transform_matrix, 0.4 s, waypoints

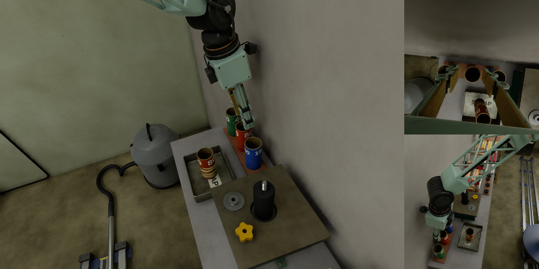R 932 435 159, 19 0 -98, 0 -100 0, 63. Base. Camera 743 -104 659, 6 71 -70, 95 -24 -17
matrix: 0.982 0.002 0.186 0.932 0.002 -1.000 -0.001 0.435 0.186 0.001 -0.982 0.159; gripper: 0.063
base: 0.000 0.000 0.000

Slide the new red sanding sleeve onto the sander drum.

matrix: 0.982 0.002 0.187 0.924 0.002 -1.000 0.000 0.430 0.187 0.000 -0.982 0.129
base: 0.000 -0.001 0.000
